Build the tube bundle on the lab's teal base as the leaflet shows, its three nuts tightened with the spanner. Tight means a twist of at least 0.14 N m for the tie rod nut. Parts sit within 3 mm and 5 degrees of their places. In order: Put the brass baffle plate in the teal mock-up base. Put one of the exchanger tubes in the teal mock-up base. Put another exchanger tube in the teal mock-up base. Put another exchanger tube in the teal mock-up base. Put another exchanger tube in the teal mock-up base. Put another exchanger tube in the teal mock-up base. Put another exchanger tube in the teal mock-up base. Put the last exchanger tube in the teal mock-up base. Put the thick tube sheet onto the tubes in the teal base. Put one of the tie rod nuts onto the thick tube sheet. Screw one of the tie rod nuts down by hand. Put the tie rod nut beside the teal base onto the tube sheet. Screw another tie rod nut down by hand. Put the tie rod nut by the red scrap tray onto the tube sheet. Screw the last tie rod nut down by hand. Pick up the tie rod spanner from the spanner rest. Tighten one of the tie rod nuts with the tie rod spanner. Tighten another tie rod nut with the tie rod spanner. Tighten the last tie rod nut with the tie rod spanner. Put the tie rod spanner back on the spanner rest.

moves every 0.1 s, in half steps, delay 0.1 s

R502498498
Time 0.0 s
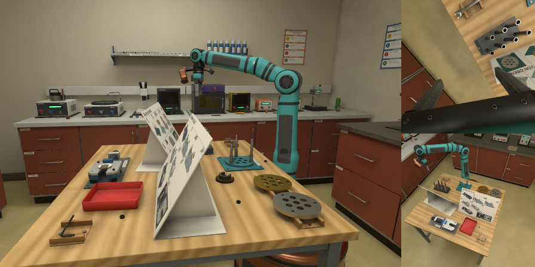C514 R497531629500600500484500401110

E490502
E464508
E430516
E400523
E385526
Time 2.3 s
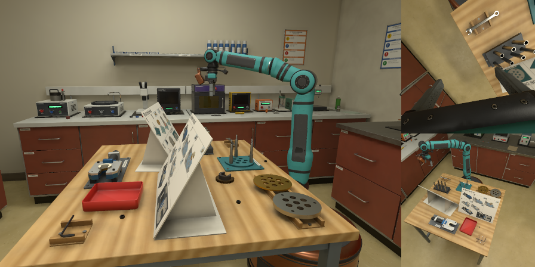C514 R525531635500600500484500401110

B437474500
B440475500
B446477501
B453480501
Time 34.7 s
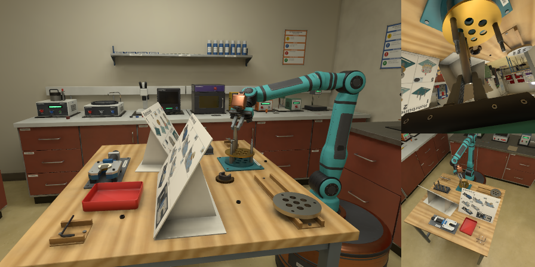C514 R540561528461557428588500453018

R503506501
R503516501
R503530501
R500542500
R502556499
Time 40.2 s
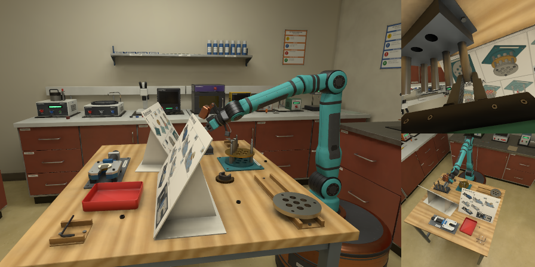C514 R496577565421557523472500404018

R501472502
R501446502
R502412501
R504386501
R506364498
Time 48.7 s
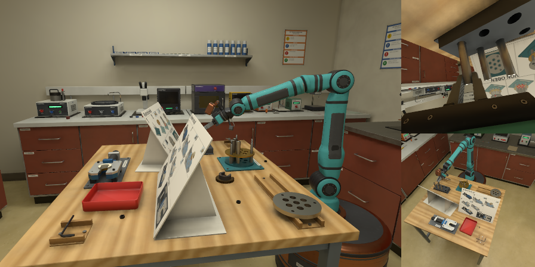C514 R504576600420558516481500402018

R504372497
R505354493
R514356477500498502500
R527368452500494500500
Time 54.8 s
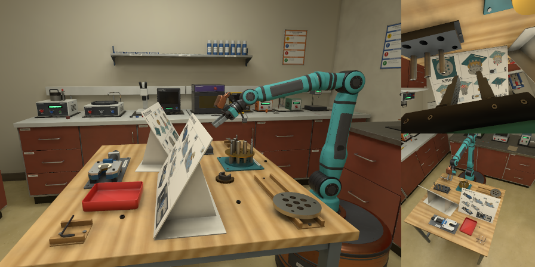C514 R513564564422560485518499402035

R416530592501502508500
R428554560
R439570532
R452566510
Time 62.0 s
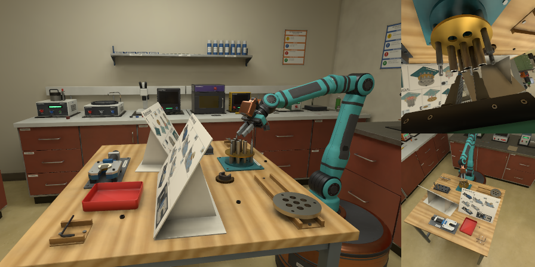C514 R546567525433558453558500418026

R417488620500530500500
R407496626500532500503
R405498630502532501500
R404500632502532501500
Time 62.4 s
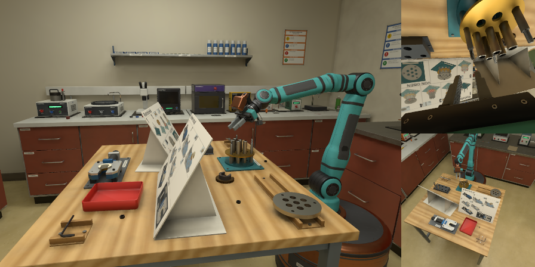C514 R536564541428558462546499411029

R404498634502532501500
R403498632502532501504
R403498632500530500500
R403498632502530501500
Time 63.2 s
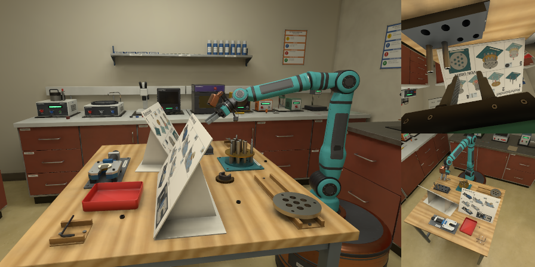C514 R506564580420558485518500402036

R438568547
R447572521
R457562505
R470542499502502500500
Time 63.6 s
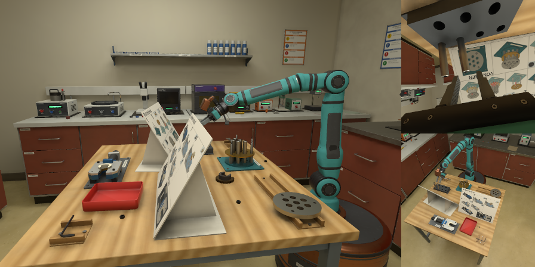C514 R495574591419558491511499401036

R482522498
hold
hold
hold
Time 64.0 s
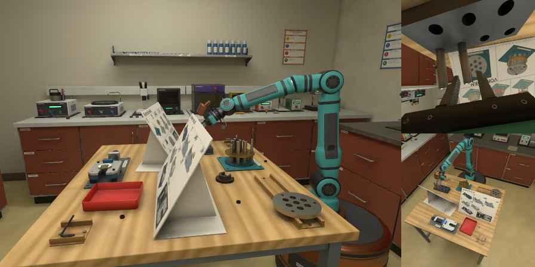C514 R492578590419558492510500401036

hold
R502496500500500500473
hold
hold
hold
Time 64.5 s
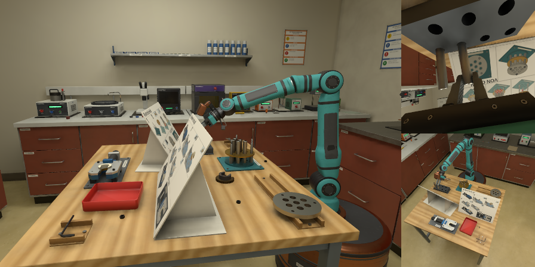C514 R491578590419558492510500401018

R502484500
R502460500
R502426500
R502396500
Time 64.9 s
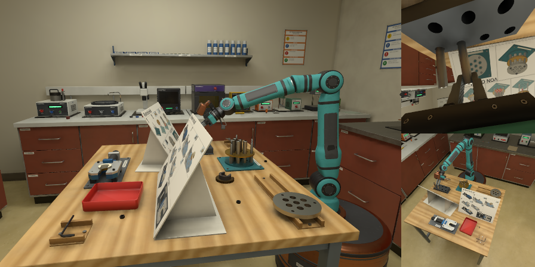C514 R491576590419558492510500401018

R504372498
R506356497500500502500
R520356482500498502500
R538368460500494500500
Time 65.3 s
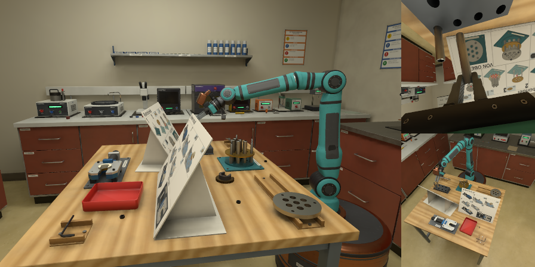C514 R492557590419558492510500401018

R563396434500486500500
R585432409500480498500
R601464394500476500500
R609484384500474500500
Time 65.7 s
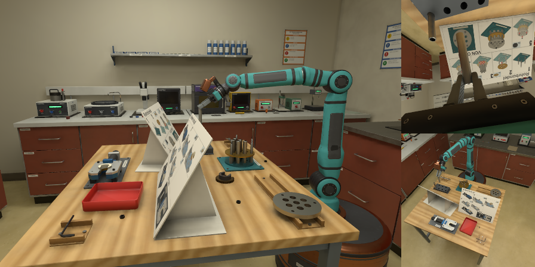C514 R499543582419558488515500401018

R612492379498472500500
R613496378498470498500
R614498377499470498500
R614498377500468500500
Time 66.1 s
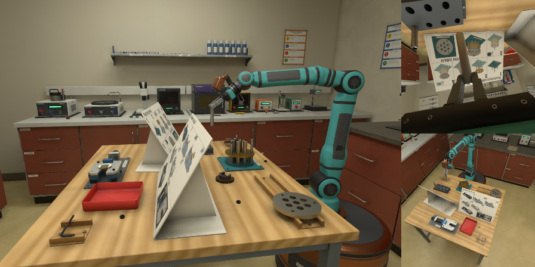C514 R515541565422558477529500404018

R616498377500468500500
R616498377499466502500
R612504383497466501500
R603514392497466501500
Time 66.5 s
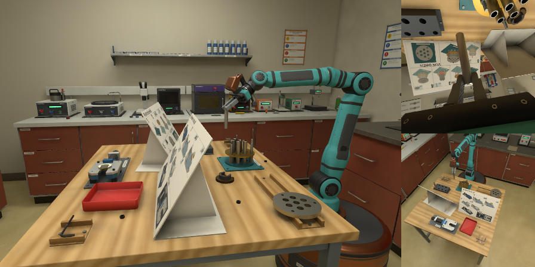C514 R532541546427558465543501410018

R584540411497472501500
R559578440500480500500
R534604465
R517614482
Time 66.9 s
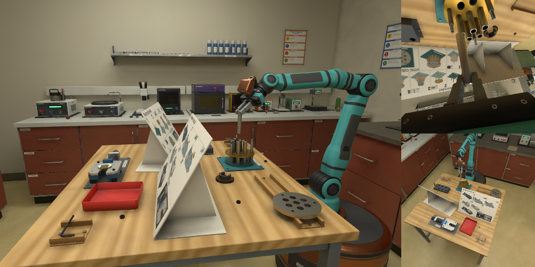C514 R545545532432557454556500417018

R509592494
R506558499
hold
hold
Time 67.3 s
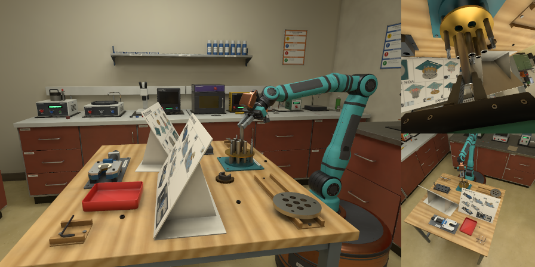C514 R547561529433558452558500419018

hold
hold
hold
R501506498
R501516498
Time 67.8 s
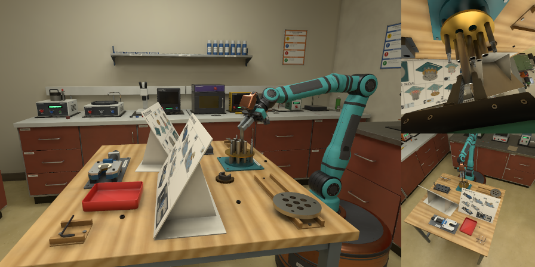C514 R547562530433558453558500419018

R501532498
R503544500
R503556500
R503562500
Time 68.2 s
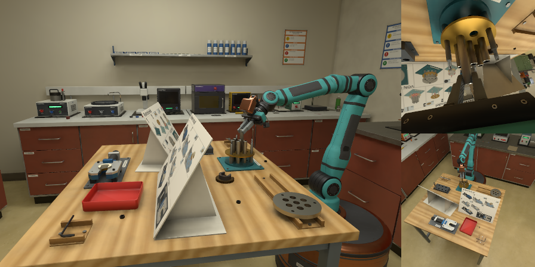C514 R547568529433558453558500419018

R503558500
R502546501
R502528501498500499500
hold
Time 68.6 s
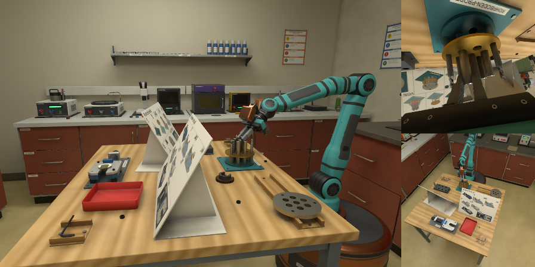C514 R547576529433558453558500419018

hold
hold
hold
R503498500500500500510
R503498500500500500505
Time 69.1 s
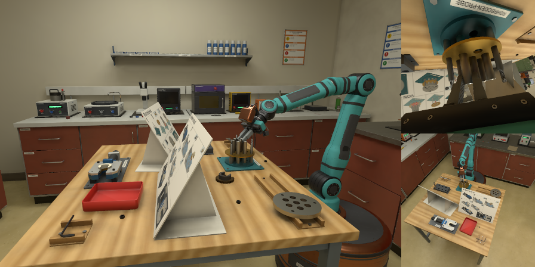C514 R547577529434558452558500419019

hold
hold
R503494502
R508476506
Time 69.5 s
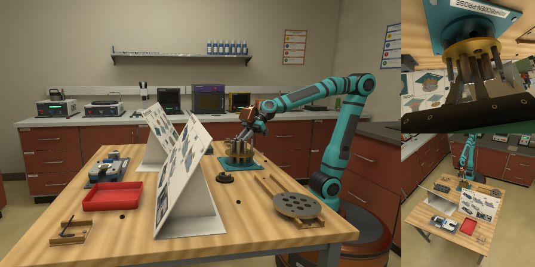C514 R547577529434558452558500419023

R515452511
R520430520
R515420530500502500503
R489436556500510500500
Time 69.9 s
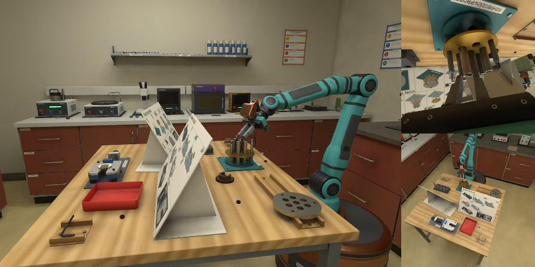C514 R549570531434558452558500419023

R456458582500520500500
R429480604500528500500
R414492615500532500500
R409496622503532499500
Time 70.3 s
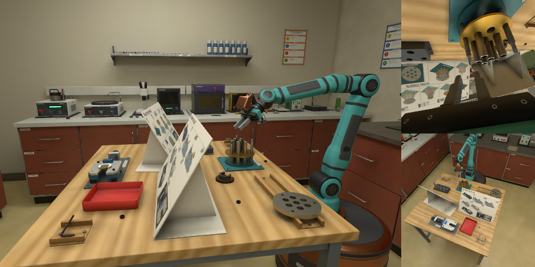C514 R541564545429558460549499413026

R407500625501532498504
R406498628502532501500
R407500627500532500500
R405498627502530501500
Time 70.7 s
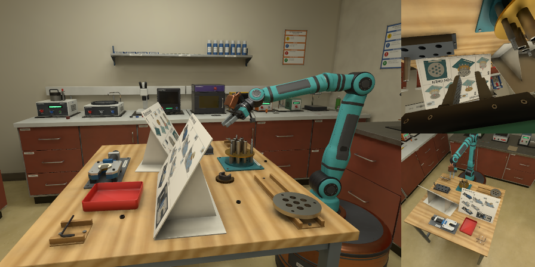C514 R529564561424558470536499407030

R406500625502530501504
R405498627502528501500
R407498625501528502500
R408498626501526502500
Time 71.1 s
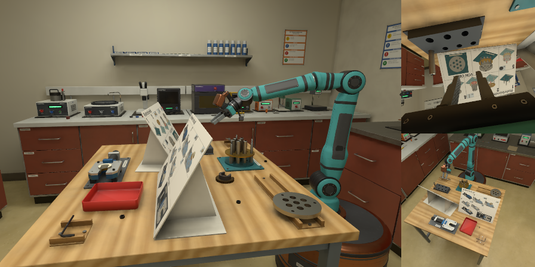C514 R514564580421559482522499402034

R409502624502524502500
R416518609502522502500
R425538588500518502503
R437558557
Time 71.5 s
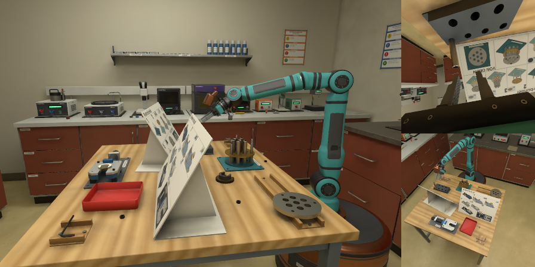C514 R501565598419558492510500400034

R445572529
R455566511
R464550502
R476530500
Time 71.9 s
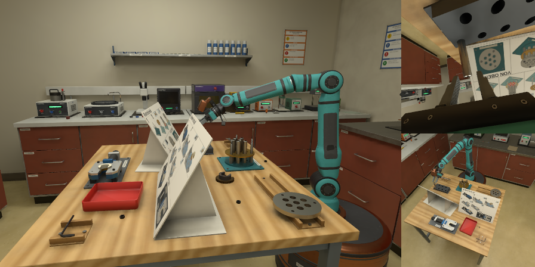C514 R492575603419558495506499400037

hold
R496504500
hold
hold
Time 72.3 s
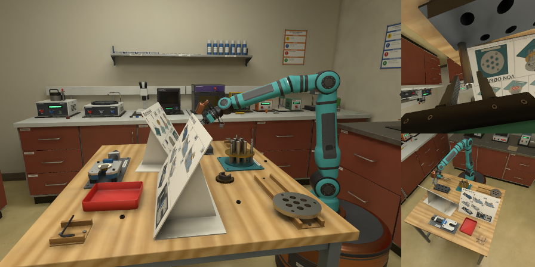C514 R490578603418558495506500400037

hold
hold
R502498500500500502472
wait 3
R502484498
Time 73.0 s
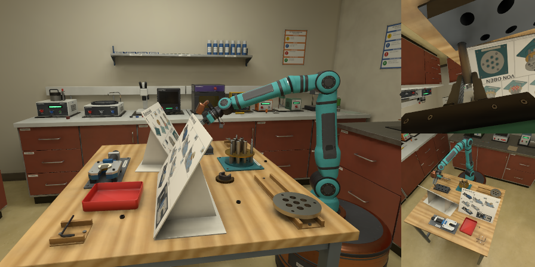C514 R490578604418557495506500400018

R502460498
R502428498
R502400500
R502378498
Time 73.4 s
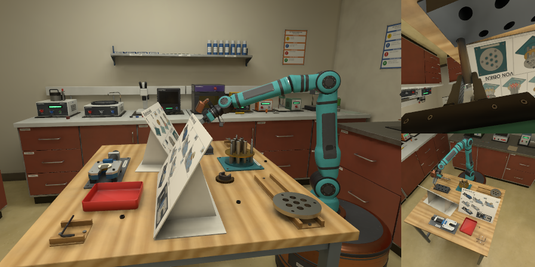C514 R490574603418557495506499400018

R504362498
R515358485502498500500
R532366462500496498500
R552392435500490498500
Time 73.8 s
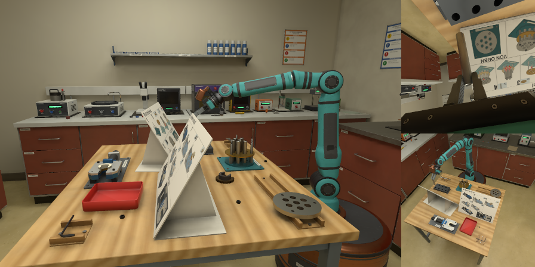C514 R490553602418557494507500400018

R573426409500484500500
R587456393500480500500
R594478381500478500500
R599490376500478500500
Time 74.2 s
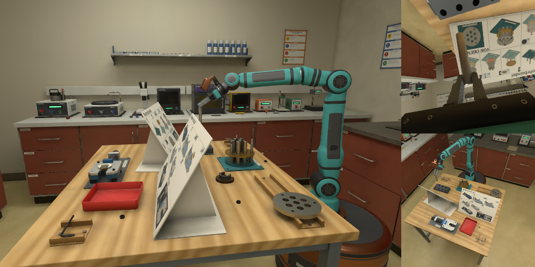C514 R501541589419558489514500401018

R599496374498476500500
R600498374498474500500
R601498374498474500500
R601498375500472500500
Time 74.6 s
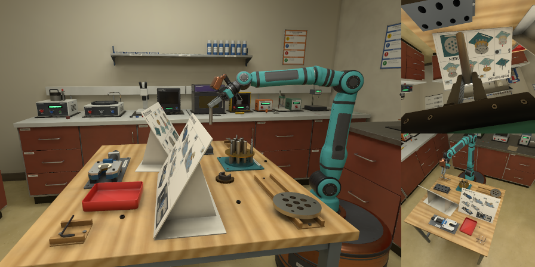C514 R515541570421558479526500403018

R603498373500472500500
R602500373500470500500
R601498373500470500500
R603498373498468499500
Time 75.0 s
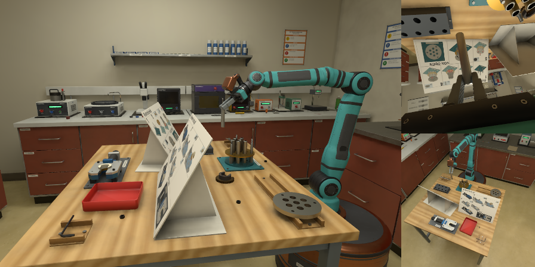C514 R528541554424558470537500407018

R602498375498468499500
R597504381497468501500
R589516391499468502500
R570544414499474502500
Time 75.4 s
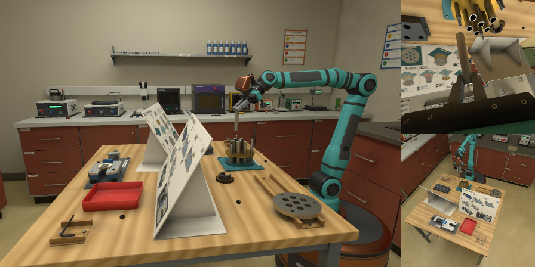C514 R543541535430558458551500414018

R548580441500482500500
R528604468
R514610485
R508590496
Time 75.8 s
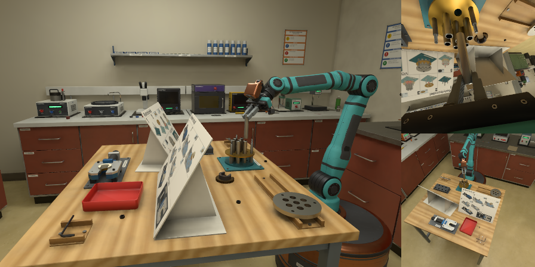C514 R552550524434557450561501420018

R506556499
hold
hold
hold
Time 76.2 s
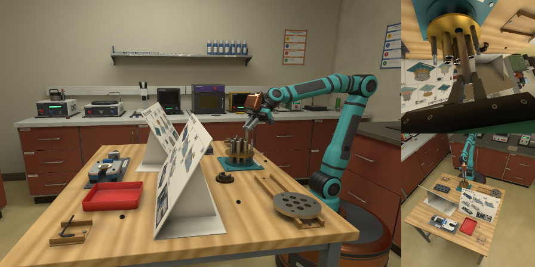C514 R552561523435557450561500421018

hold
hold
R500506500
R500514500
R500530500
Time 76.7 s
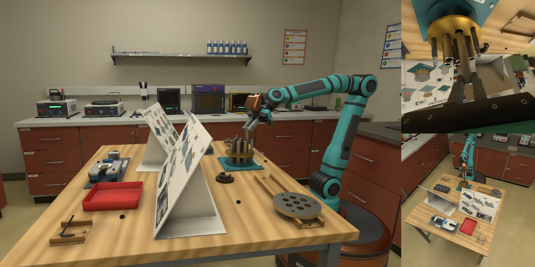C514 R552562523435557450561500421018

R503542500
R503556500
R503564500
R502558501
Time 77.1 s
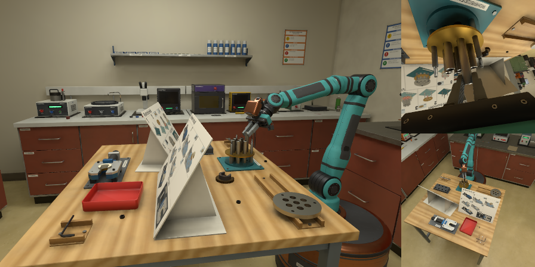C514 R552569523435557450561500421018

R502548501
R502528501
hold
hold
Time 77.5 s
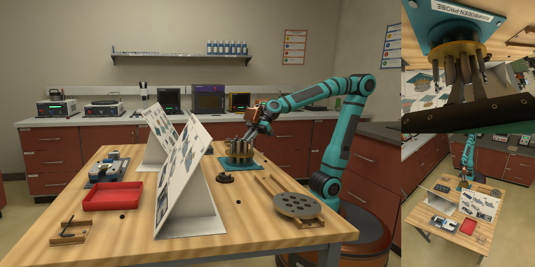C514 R552576523435557450561500421018

hold
R503498500
hold
R503498500500500500510
R503498500500500500505
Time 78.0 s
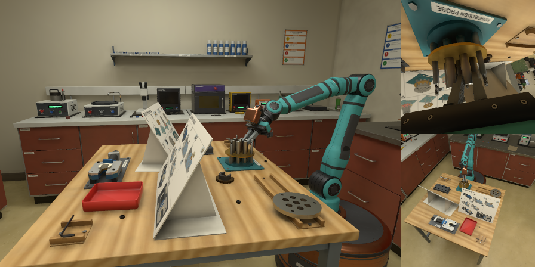C514 R552577523435557450561500421028

R503494502
R509472507
R517448511
R528428506494502501500
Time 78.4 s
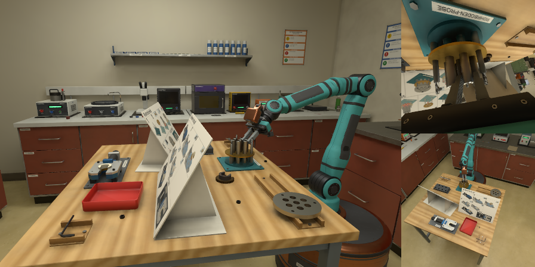C514 R553574524435557450561500421023

R535424491487506500500
R543448447468514498500
R549478402450522497503
R554504369436530493500
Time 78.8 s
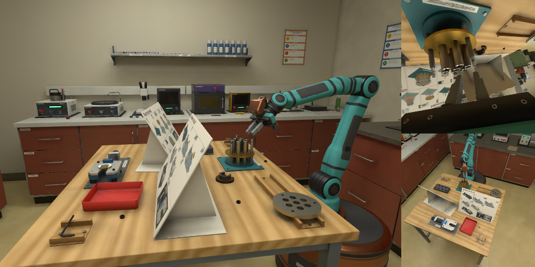C514 R558566521433553448558493419024

R556516356430532488500
R557522351430532483500
R561524350431532480500
R561524351430530478500
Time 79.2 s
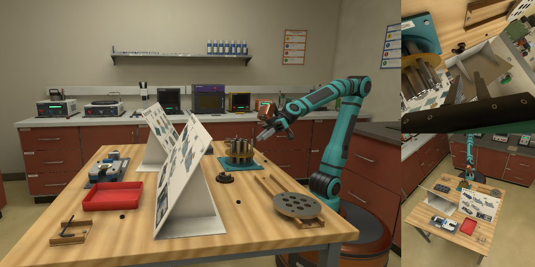C514 R565568499427538444543461418026

R561524352430528478503
R563520353430526479500
R562518355433524479500
R559520355436526478500
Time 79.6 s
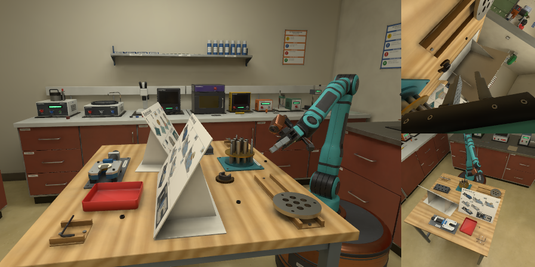C514 R573572477421526444524430433029

R557524359440530477500
R554526362444534477500
R554528365448538477503
R553528367451544477500
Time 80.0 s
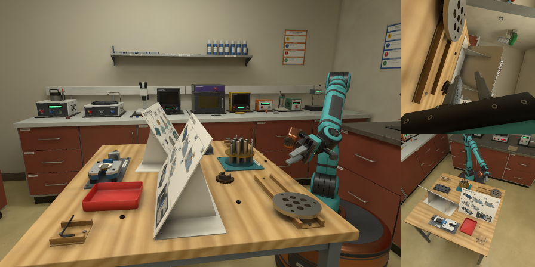C514 R582576454414519452503409459029

R553530369456548477504
R553530377459554478500
R549530389462558479500
R541538406468550487500
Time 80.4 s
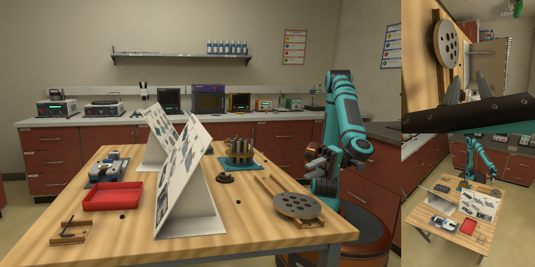C514 R589580436407520469486403480033

R533548424476538495500
R520558449484522504500
R511562470490512511500
R503548486495504511500
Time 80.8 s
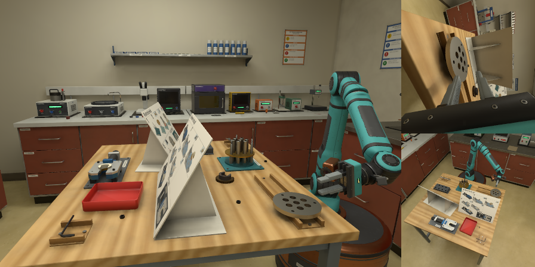C514 R593589424403519486481402497033

R503530494
hold
hold
hold
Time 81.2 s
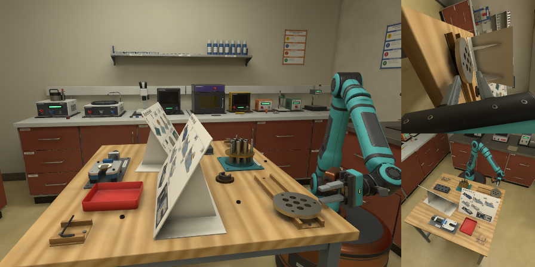C514 R594593424402516486484401498033

hold
R488506500499500506500
R476512498498500512500
R460516496497500520500
R455510493496500522500
